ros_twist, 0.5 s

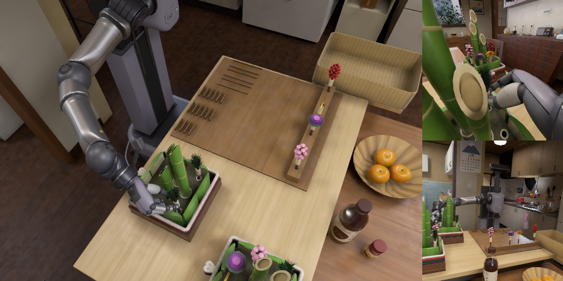R 486 -606 133, 63 45 -63, 60 -80 3, 1, tips 13 29 105, 13 48 106, 6 38 53, -8 36 47. Base. Camera 733 -823 851, -29 48 -83, 89 46 -4

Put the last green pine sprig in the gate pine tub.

twist: {linear: {x: 0.000, y: 0.000, z: -0.018}, angular: {x: -0.01, y: 0.01, z: 0.00}}
gripper: {position: 0.000}
thumb: {thumb_x: 0.000, thumb_y: 0.000, thumb_z: 0.000}
index: {index_x: 0.000, index_y: 0.000, index_z: 0.000}
middle: {middle_x: 0.000, middle_y: 0.000, middle_z: 0.000}
ring: {ring_x: 0.000, ring_y: 0.000, ring_z: 0.000}
cmd_vel: {linear: {x: 0.000, y: 0.000}, angular: {z: 0.000}}
